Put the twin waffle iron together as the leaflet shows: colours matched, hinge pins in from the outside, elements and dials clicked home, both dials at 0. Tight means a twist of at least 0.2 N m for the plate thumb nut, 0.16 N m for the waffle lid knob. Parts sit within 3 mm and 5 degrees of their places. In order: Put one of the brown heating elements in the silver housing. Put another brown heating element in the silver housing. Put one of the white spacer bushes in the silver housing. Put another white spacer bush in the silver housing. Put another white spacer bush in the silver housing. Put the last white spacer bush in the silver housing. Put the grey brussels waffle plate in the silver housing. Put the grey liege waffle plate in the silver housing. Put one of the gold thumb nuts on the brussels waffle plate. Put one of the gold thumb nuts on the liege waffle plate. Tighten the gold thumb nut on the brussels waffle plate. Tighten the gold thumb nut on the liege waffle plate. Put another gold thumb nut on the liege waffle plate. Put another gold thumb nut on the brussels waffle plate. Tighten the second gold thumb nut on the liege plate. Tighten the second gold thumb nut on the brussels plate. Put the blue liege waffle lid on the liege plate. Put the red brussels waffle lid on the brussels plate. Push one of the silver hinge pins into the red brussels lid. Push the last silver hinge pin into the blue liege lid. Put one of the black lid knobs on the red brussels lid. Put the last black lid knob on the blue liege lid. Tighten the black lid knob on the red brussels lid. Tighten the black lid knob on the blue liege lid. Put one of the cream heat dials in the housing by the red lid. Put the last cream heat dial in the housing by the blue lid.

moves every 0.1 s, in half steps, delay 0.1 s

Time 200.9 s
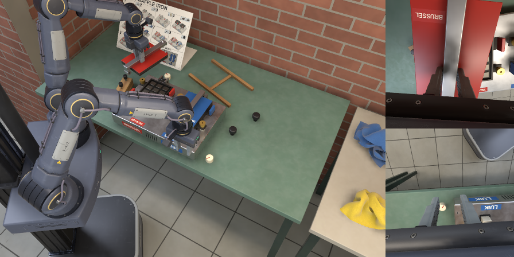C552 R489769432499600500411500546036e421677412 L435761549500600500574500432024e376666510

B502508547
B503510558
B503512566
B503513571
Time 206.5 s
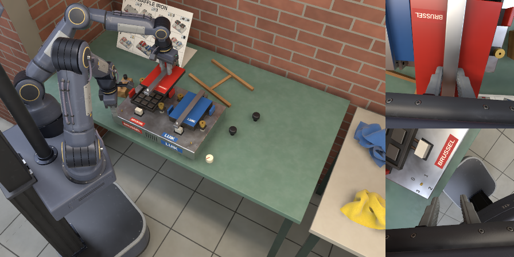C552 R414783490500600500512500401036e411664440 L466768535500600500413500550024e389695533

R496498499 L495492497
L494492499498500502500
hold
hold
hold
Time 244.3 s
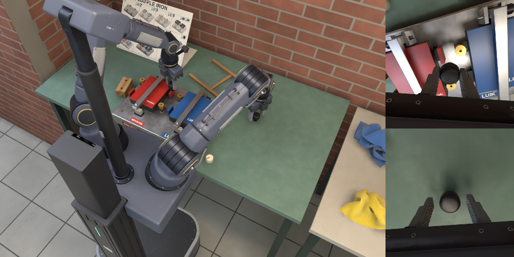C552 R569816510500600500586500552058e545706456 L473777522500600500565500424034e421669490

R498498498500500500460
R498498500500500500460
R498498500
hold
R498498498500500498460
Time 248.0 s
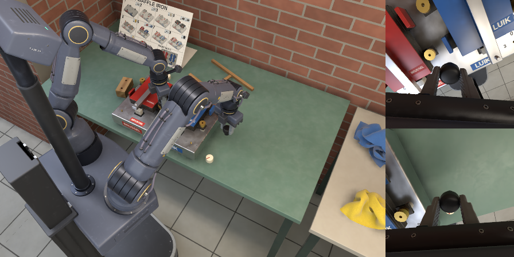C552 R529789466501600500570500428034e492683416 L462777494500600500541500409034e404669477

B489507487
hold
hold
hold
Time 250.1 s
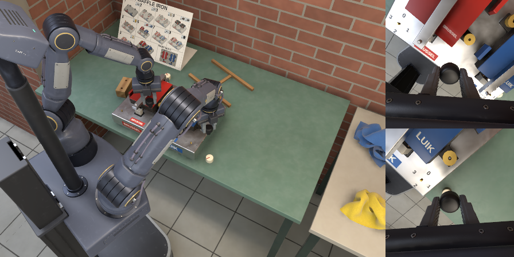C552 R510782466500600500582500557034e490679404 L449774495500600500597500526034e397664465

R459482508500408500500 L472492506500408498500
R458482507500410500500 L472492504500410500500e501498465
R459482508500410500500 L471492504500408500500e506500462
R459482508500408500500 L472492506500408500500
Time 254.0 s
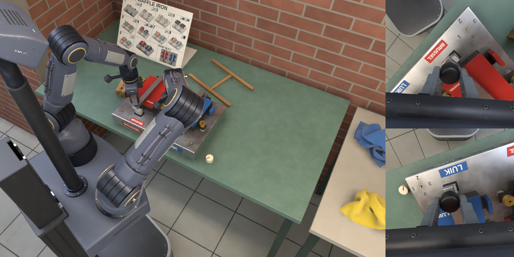C552 R480780477500600500442500581034e490683410 L433780503500600500504500600034e403666457

R498500500500618500500 L498500500502618500500
R498500500500618500500 L498500500502616500500
R498500500500616500500 L498500500502616500500
R498500500500618500500 L500500500502618500500
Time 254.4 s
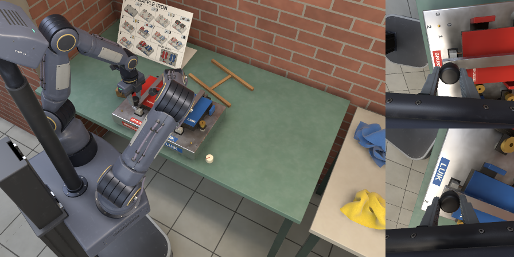C552 R480780477500600500525500597034e484679412 L433780503500600500579500561034e395664467

R498500500500618500500 L500500500500618500500
R498500500500618500500 L500500500500618500500
R498500500500620500500 L500500500500620500500
R498500500500618500500 L500500500500616500500
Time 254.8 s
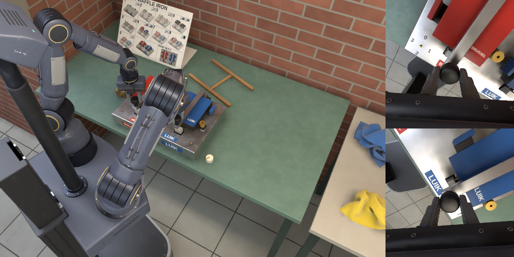C552 R480780477500600500590500543034e477675414 L433780503500600500597500478034e389664475

R498500500500618500500 L500500500500616500500
R498500500502616500500 L500500500502616500500
R498500500500616500500 L500500498502616500500
R500500500500616500500 L500500498502616500500
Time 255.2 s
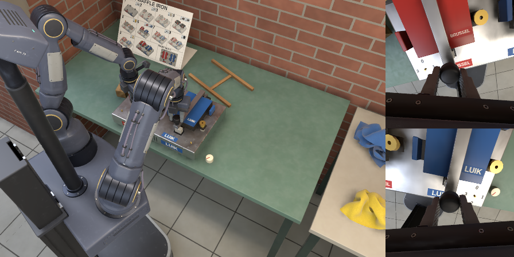C552 R480780477500600500591500458034e469673416 L433780503500600500545500411034e384665481

R500500500500616500500 L500500498502618500500
R500500500500618500500 L500500498502618500500
R500500500500616498500 L500500498502616500500
R500500500500618498500 L500500498502618500500
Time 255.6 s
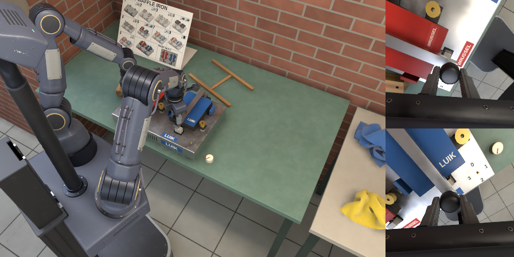C552 R479781477500600500526500403034e461672420 L433780503500600499461499408034e381666486

R500500498500616500500 L500500498502616500500e496504511
R500500498502618500500 L500500498502618500500
R500500498500620500500 L500500498502620500500
R500500498500620500500 L500500498502620498500
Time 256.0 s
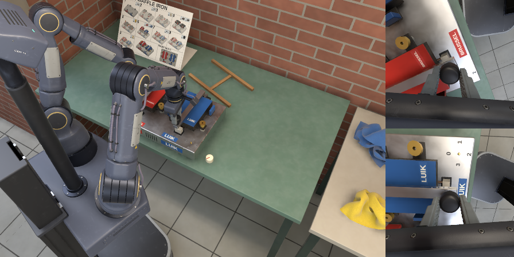C552 R479781477500600500442500418034e452672423 L433780503499600500404499472034e379667489

R500500498500616498500 L500500498502616498500
R500500498500618498500 L500500498502618500500
R500500498500618500500 L500500498500618500500
R500500498500616500500 L500500498500618500500
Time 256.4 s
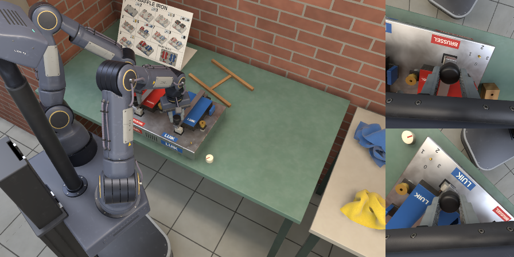C552 R480781477500600500400500492034e442674428 L433781503500600500417500555034e377669492

R500500498500608500511 L498500498500610500511
R500500498500566500500 L498500498500566500500
R500500498500526500500 L498500498500526500500
hold
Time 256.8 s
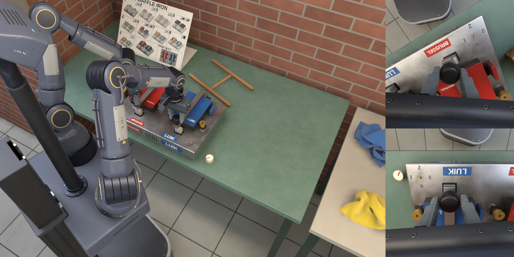C552 R480781477500600500410500543045e436676431 L433781503500600500456500590044e375670495

hold
hold
hold
L500498498
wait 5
R501498496
L501498496
hold
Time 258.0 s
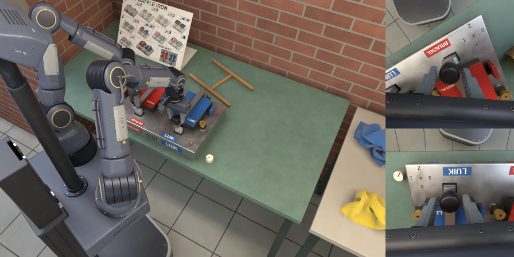C552 R480781477500600500410500543045e436676431 L433781503500600500456500590045e375670495

hold
R498500498
R498500498500492498500 L498500498500492500500
R498500498500452498500 L498500498500452500500
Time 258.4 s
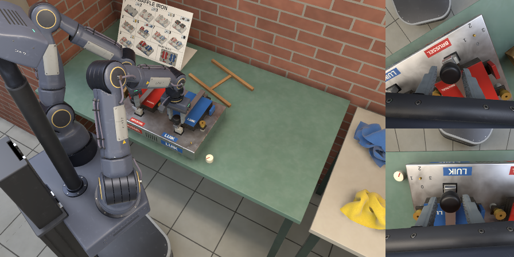C552 R480781477500600500409500541045e436676431 L433781503500600500453500589045e376670495

R499498496500408500500 L498498498500408498500
R501498496500386500500 L501498496500386498500
R500498498500382500500 L501498496500380500500
R500498498500382500500 L500498498500382500500e519492479
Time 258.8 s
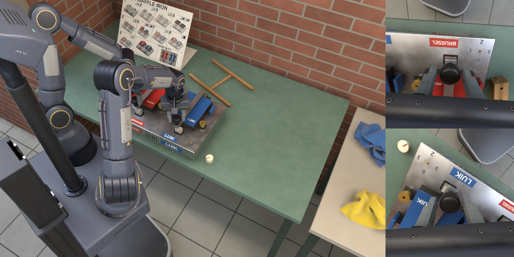C552 R480781477500600500406500466045e445673426 L433781503500600500405500531045e377669492

R500498498500382500500 L500498498500382500500
R498500498500384500500 L500498498500384500500
R498500498500384500500 L500500498500382500500
R498498498500384500500 L500500498500384500500
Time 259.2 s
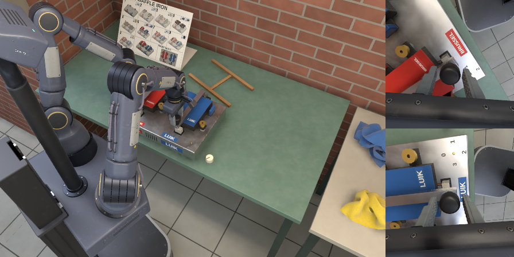C552 R480781477500600500466500406045e455672422 L434781503500600500415500447045e380667487

R500498498500382500500 L498498498500382500500
R500498498500384500500 L498498498500382500500
R498498498500384500500 L498498498500382498500
R498498498498384500500 L500498498500384498500
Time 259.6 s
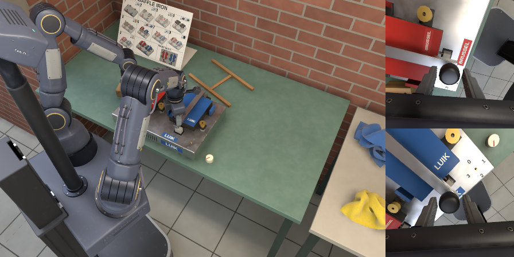C552 R480781477500600500551500414045e464672418 L434781503500600500488500401045e382665484

R498500498498382498500 L498498500500382500500
R500500500500382500500 L498500500498382500500e522496474
R498498498500384500500 L498500498498384500500
R498498498500384500500 L500498498500384500500
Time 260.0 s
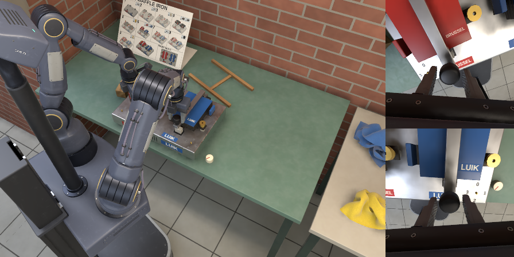C552 R480781477500600500599500485045e472674415 L434781503500600500569500427045e386664478

R498500498500382500500 L498498500500382500500
R500500498500384500500 L498500500500384498500
R498500498500382500500 L498500498500382498500
R498498498500384500500 L498498498500384500500
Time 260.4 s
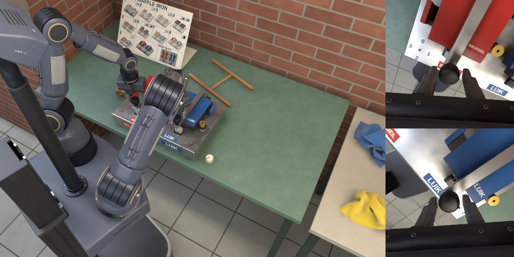C552 R480781477500600500575500567045e480677413 L434781503500600500600500507045e391664472

R498498498500382498500 L498498498500382500500
R498500500500382498500 L498498498500382500500
R498500500500384500500 L497498497500384498500
R498498498500384500500 L498500500500386498500
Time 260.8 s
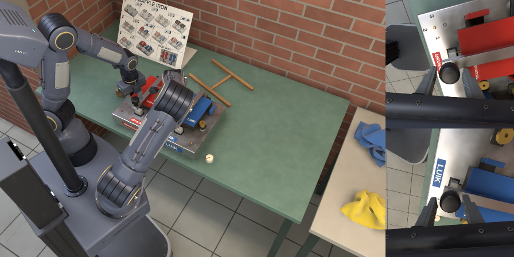C552 R480781477500600500495500600045e487680411 L434781503500600500558500582045e397664464

R498498498500384500500 L498500500500384500500
R498500498500382500500 L498498498500380500500
R500500498500384498500 L498498498500384498500
R498498500500382498500 L498500498500382498500
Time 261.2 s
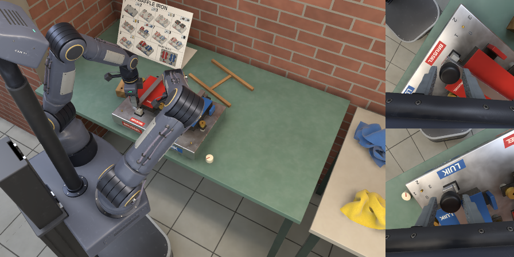C552 R480781477500600500421500561045e493685409 L434781503500600500475500597045e405667454

R498498500498388500460 L498500500500390500460
R498500498500432500460 L498498500500434500460
R498500500500476500460 L498498498500476500460
L497500497500496500460
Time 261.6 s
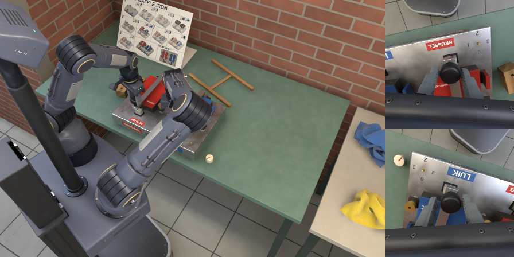C552 R480781477500600500401500512041e497688408 L434781503500600500429500570034e412670447

R498498500500500500460
hold
hold
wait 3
R498498500500550500500 L497500497500550500500
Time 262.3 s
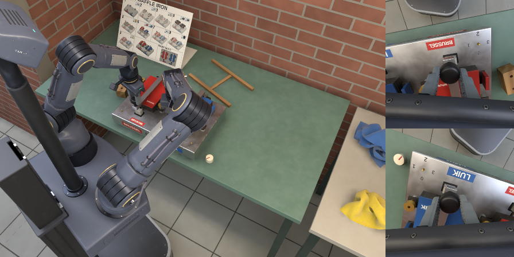C552 R480781477500600500401500512034e497688409 L434781503500600500429500570033e412670447

R498498500500598500500 L497500497500598502500
R498498500502616500500 L496500499500618502500
R498498500502614500500 L496500499500618502500
R498498500502616500500 L496500499502618502500
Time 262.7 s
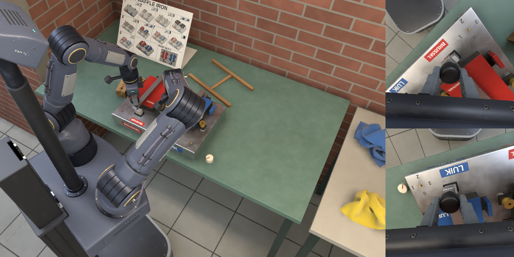C552 R480781477500600500439500579034e491683410 L434781503500600500500500600033e403666457

R498498498502616500500 L498500500502618500500
R498498498502616500500 L498500500500616500500
R498498498502618500500 L498500500502620500500
R498498500502620500500 L498500500502620500500
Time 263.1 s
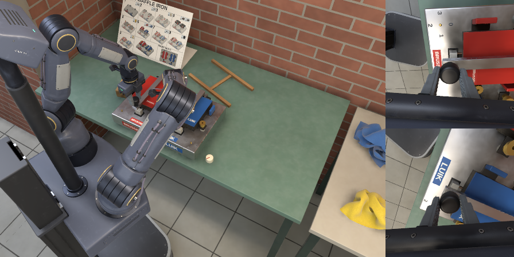C552 R480781477500600500520500598034e485679412 L434781503500600500577500564033e395664466

R498498500502620500500 L500500500500618500500
R498498498502618498500 L500500500500616500500
R498498498502616498500 L500500500502618500500
R498498498502616498500 L500500500502616500500
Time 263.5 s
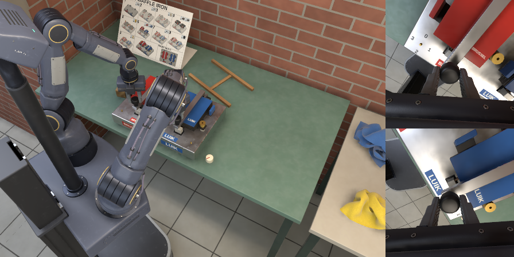C552 R480781477500600500589500546034e478676414 L433781503500600500598500482033e388664475

R498498498500616498500 L500500500502616500500
R498498498500618498500 L502500500502618500500
R498498498500616500500 L502500498502616500500
R498498498500618500500 L502500498502618500500
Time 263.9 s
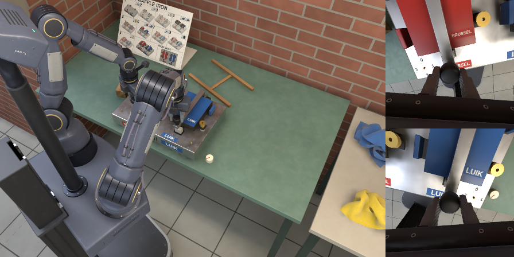C552 R480781477500600500592500461034e470673416 L433781503500600499549499413033e384665481

R498498498500616500500e455492517 L500500498502616500500
R498498498500616500500 L500500498502618500500
R498500498500618500500 L500500498504618501500
R498500498500618500500 L500502498504618501500
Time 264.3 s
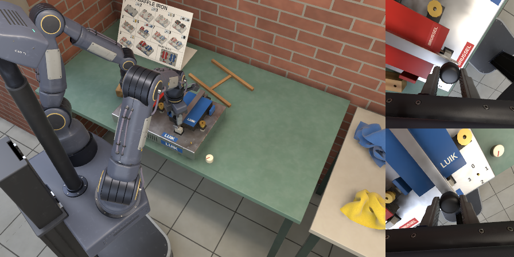C552 R480781477500600500530500405034e461672419 L433781503500600499465499406033e381666485

R498500498500618500500 L500502498502618498500e495504513
R498500498502618500500 L501502496502618498500
R498500498502618500500 L501502496502618498500
R500500498500618500500 L501502496502618498500
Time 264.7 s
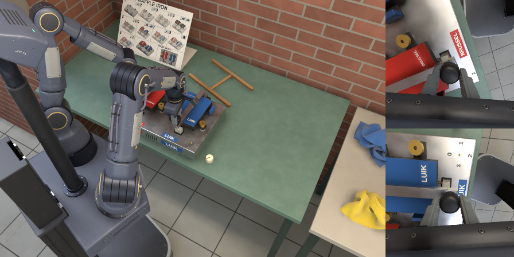C552 R480781477500600500446500416034e452672423 L433781503499600500406499466033e379667489

R500500498500618500500 L501502496502618498500
R500500500502616498500 L499502496500616498500
R500500500502618498500 L499502496500618500500
R500500500502618500500 L499502496500618500500
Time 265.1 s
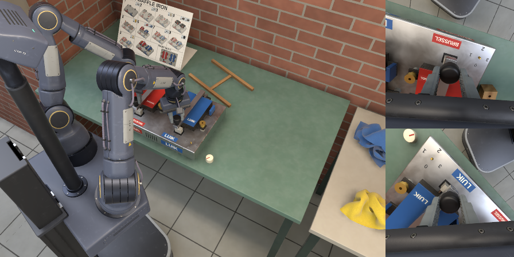C552 R479781477500600500401500488034e442674428 L434781503500600500414500551033e377669492

R500500500502610500511 L499502496500610500512
R500498498500570498500 L498502498500572500500
hold
R500500498
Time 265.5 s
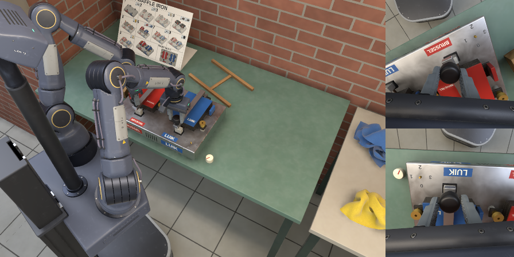C552 R480781477501600500408501539045e436676431 L434781503500600500452500588036e375670495

R500500498502500500500
L499498496
hold
hold
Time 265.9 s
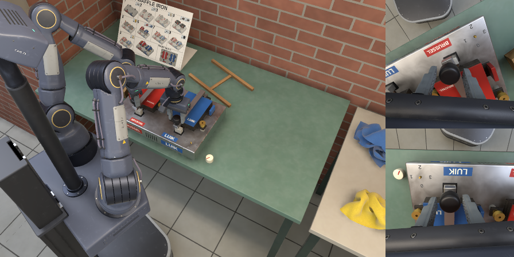C552 R480781477501600500408500539045e436676431 L433781503500600500451500587045e375670495

hold
R498500498500452500500 L500500498500452500500
R498500498500404500500 L500500498500404500500
R501498496500384500500 L500498498500386500500
R501498496498382500500 L500498498500382498500
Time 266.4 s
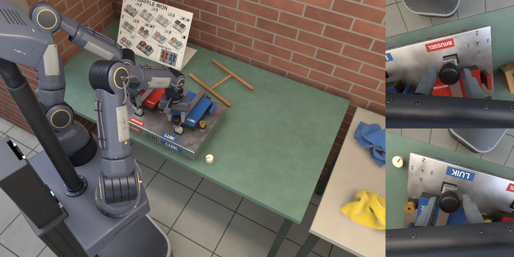C552 R479781477500600500400500495045e443674427 L433781503500600500418500557045e377669493

R500498498500384500500 L500498498500384498500
R500498500500382500500 L498498498500382500500e515492479
R500498498500384500500 L500498498500384500500
R498498498500386500500 L501498496500386500500
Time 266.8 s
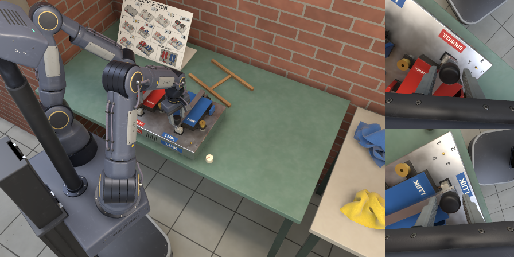C552 R480781477500600500440500420045e453672423 L434781503500600500403500474045e379667488

R498500498500384500500 L498498498500384500500
R498500498500382500500 L498500498500382498500
R500498498500386500500 L500500498500384498500
R500498498500384500500 L500498498498384500500
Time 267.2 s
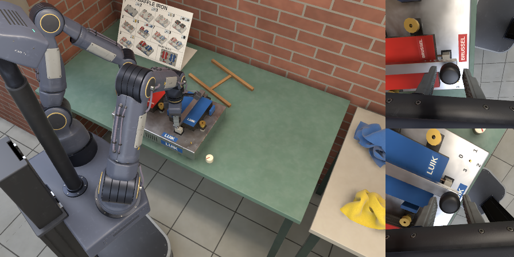C552 R480781477500600500522500402045e462672419 L434781503500600501457501410045e382666485

R498500498500384500500 L500498500498384500500
R498498498500384500500 L498500500500384500500e520494476
R498498498500382498500 L498500498500382500500
R500500498500386498500 L498498498500386498500
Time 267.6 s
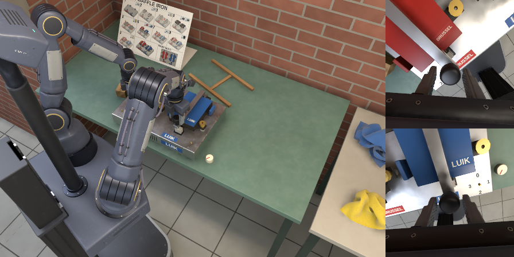C552 R480781477500600500589500454045e470673416 L434781503500600500541500409045e385665480

R498500498498384500500 L498498500500384498500
R498498498498386500500 L498498498500384500500
R498498498500384500500 L498498498500384500500
R498500498500382500500 L498498498500384498500
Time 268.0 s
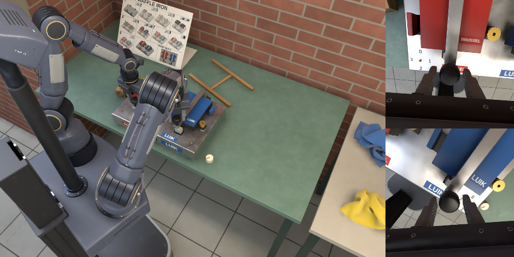C552 R480781477500600500593500537045e478676414 L434781503500600500596500472045e389664475

R498500498500384500500 L498500500500384498500e530498464
R498500500500384500500 L498500500498384500500
R500498500500382500500 L498498498500382500500
R500498498500382500500 L498498498500382498500
